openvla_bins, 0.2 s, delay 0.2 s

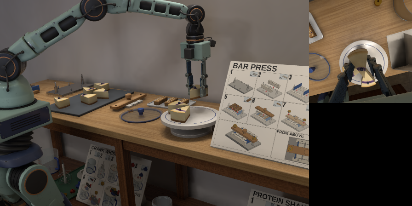R 160 -49 1460, 7 95 29, 76 14 -63, 42. Base. Camera 538, -8 -95 -29

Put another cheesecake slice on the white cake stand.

128 128 128 128 128 128 76 128 128 128
